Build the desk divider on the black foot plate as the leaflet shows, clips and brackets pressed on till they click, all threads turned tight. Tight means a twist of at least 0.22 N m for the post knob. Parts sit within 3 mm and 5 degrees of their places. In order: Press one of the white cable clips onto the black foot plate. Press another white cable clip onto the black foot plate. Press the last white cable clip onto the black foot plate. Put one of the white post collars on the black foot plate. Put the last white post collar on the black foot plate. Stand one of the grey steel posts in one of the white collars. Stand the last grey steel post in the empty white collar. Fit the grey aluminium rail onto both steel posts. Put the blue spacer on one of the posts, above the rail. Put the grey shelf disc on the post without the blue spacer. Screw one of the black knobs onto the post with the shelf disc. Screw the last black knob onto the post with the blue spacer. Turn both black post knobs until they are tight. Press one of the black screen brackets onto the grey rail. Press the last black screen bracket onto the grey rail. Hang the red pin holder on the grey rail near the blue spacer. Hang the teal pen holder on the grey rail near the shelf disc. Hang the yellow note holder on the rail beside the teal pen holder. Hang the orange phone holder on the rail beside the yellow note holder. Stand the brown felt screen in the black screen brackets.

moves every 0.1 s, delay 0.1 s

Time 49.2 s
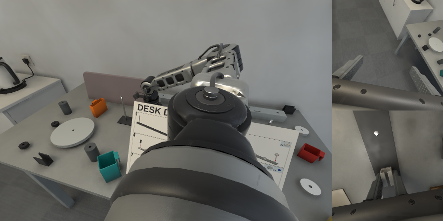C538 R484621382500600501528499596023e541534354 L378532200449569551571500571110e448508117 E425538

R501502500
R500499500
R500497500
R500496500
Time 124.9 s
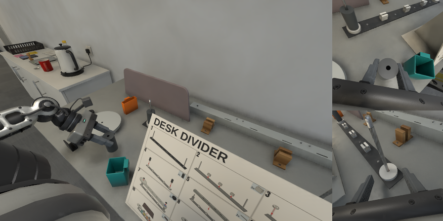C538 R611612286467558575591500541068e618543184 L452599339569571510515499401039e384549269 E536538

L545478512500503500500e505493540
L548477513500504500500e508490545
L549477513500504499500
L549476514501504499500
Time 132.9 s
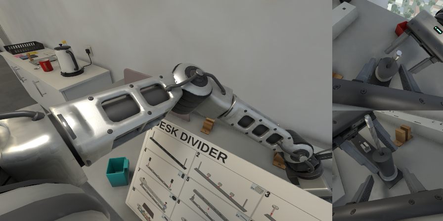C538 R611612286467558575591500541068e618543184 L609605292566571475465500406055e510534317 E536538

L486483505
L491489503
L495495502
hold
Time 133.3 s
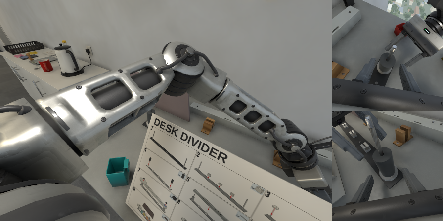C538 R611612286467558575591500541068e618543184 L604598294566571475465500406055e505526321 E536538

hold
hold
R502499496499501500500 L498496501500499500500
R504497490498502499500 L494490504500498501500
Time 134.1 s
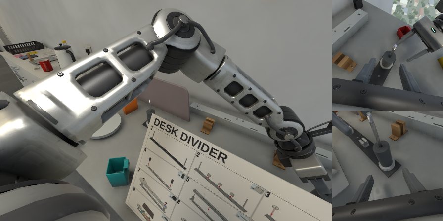C538 R615609276473564572594500535068e617538177 L598589298567572481472499404055e502514322 E536538

R517487451490509496500 L473456517501489502500
R517488450489510496500 L472456517501488503500
R518489449489510496500 L472456517500488503500e469455484
R519490449489509497500 L471456517500488502500e466463486
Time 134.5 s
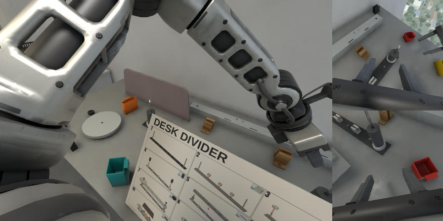C538 R622604255487575565598498521068e608533159 L586570305567574493489500401055e492490316 E536538

R518492449489509498500 L468460519500488502500e462469489
R518494448489509498500 L465464521500488503500e460474490
R518496448489509498500 L460470524500488503500
R518498447489509499500e477500481 L457477525500488503500
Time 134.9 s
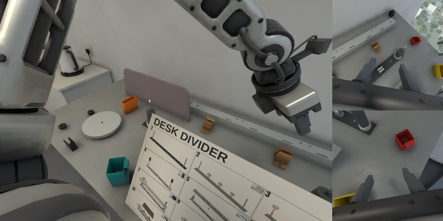C538 R630600232498585553600497508068e597533145 L571552314564576505508500400055e476475311 E536538

R517500447489509500500e479500484 L454485526499488502500e454495502
R518501447489509500500e482498487 L453491528499488502500e451505511
R517501447488509500500e485496490 L451497529500488503500e450512514
R517501447488509500500e487495492 L451500528500488503500e449519515
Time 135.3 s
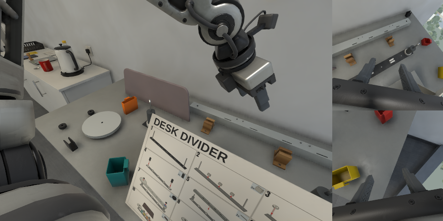C538 R638600209505592538600497495068e587532138 L551546326560578515526499403055e455473311 E536538

R517501447489509499500e489495493 L451501528499488502500e448527515
R517501446489510499500e491495495 L451501529499488502500e448533514
R517501446488510500500e494495496 L451501529500489503500e450540512
R517501447488509500500e497495498 L453501528500489503500e454544509
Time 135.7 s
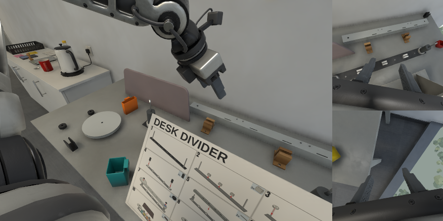C538 R645601185510597521598494481068e582531135 L530547337555580524542499409055e432484317 E536538

R517500447489509500500e498495499 L458502525500490503500e463542506
R516500449490509500500e500496500 L465501520500492502500e472536503
R514501455490507500500e501497501 L476501514500494502500e482525501
R511501464492506499500 L486501509500496501500e491514500
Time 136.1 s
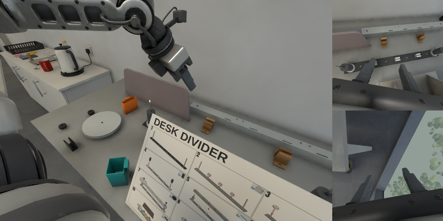C538 R652601163511599504595491469068e581529134 L513547347549581531554500416055e415501320 E536538

R508500475494505499500 L494500505e496507500
R504500485 L498500502
R502500494499501500500
L500500500
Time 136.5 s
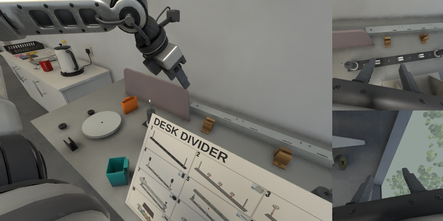C538 R655600153511599496593488465068e582528135 L510547349548582532556500417055e413505320 E536538

hold
hold
B495500500
B483500500
B468500500
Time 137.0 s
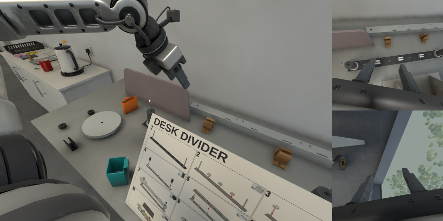C538 R655601153511599496593488465068e582528134 L510547348548582532556500417055e412505320 E536538

R499499498500500500500 B460500500
B464500499
B478500499
B493500502
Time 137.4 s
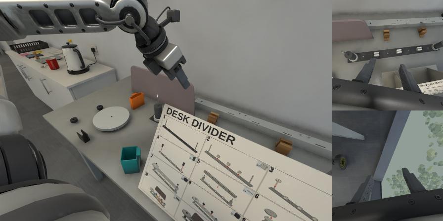C538 R655600153511599496593488465068e582528135 L510546349548582532556500417055e413505320 E536538

B501500507
B503500515
B501500523
R500500500 L499500500 B500500531
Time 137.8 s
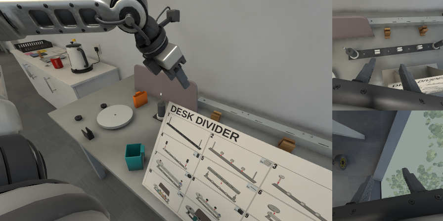C538 R655600153511599496593488465068e582528135 L510547349548582532556500417055e413505320 E536538

R500500501 B500500538
B500500545
B500500551
L499500500 B500500557
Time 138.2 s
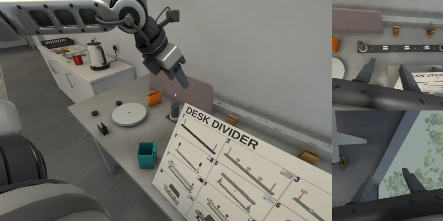C538 R655600153511599496593488465068e582528135 L510547349548582532556500417055e412506320 E536538

R500500501 B500500563
B499500568
B499500572
B500500576
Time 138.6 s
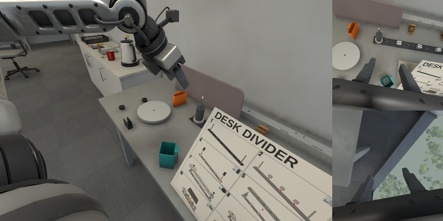C538 R655600154511599496593488465068e582528135 L510547349548582532556500417055e412506320 E536538

B501500579
L500500500 B500500581
L499500500 B500500582
R500500500 B500500583
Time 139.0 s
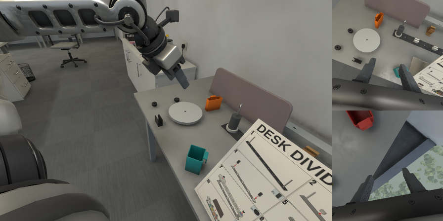C538 R655600154511599496593488465068e582528135 L510547349548582532556500417055e412506320 E536538

B500500583
B500500583
B500500581
B500500578
